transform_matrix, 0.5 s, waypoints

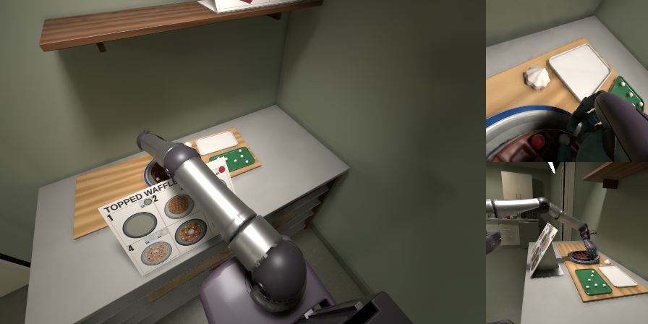R 748 62 40, 0 0 -100, 21 -98 0, 10, tips 17 29 106, 17 65 108, 6 43 72, -9 39 63, -21 39 58. Base. Camera 11 117 808, 56 -32 -76, -49 -87 0
matrix: 0.978 0.210 0.003 0.748 0.210 -0.978 0.000 0.062 0.003 0.000 -1.000 0.040; gripper: 0.010; thumb: 0.017 0.029 0.106; index: 0.017 0.065 0.108; middle: 0.006 0.043 0.072; ring: -0.009 0.039 0.063; little: -0.021 0.039 0.058
base: 0.000 0.000 0.000

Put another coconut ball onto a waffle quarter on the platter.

matrix: 0.983 0.185 0.002 0.731 0.185 -0.983 -0.001 0.035 0.001 0.001 -1.000 0.066; gripper: 0.009; thumb: 0.018 0.029 0.106; index: 0.017 0.064 0.108; middle: 0.006 0.043 0.073; ring: -0.010 0.040 0.065; little: -0.021 0.039 0.060
